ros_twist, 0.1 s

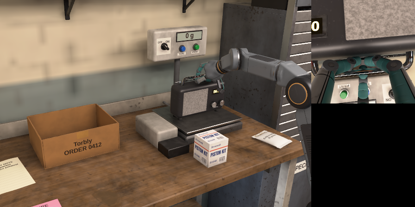R 747 18 232, 85 7 -52, 25 83 51, 8, tips 0 -13 145, 10 5 144, -10 6 144. Camera -396 927 676, 80 -48 -37, -51 -86 1

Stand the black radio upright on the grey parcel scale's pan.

twist: {linear: {x: -0.012, y: 0.000, z: 0.016}, angular: {x: 0.00, y: 0.00, z: 0.00}}
gripper: {position: 0.048}
thumb: {thumb_x: 0.000, thumb_y: -0.011, thumb_z: -0.004}
index: {index_x: 0.000, index_y: 0.000, index_z: 0.000}
middle: {middle_x: -0.036, middle_y: 0.015, middle_z: -0.003}
